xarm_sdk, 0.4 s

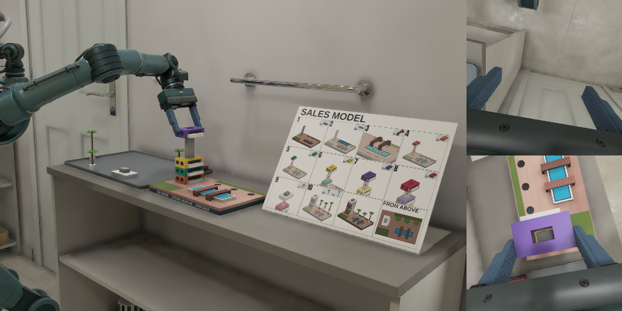R 520 -441 985, -2 -50 -87, -100 5 0, 75. L 324 262 985, 0 0 -100, 0 100 0, 110. Base. Camera -482 -1540 1216, 72 66 -21, 68 -74 2
right.set_servo_cartesian([519.8, -441.2, 985.4, -179.9, -29.8, -92.7])
right.set_gripper_position(582)
left.set_servo_cartesian([323.6, 261.9, 985.4, -179.9, 0.0, 180.0])
left.set_gripper_position(850)
base.move(0.0, 0.0, 0.0)

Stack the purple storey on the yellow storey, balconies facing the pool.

right.set_servo_cartesian([519.7, -440.3, 976.4, -179.9, -29.8, -92.7])
right.set_gripper_position(507)
left.set_servo_cartesian([323.7, 261.8, 985.1, -179.9, 0.0, 180.0])
base.move(0.0, -0.2, 0.0)
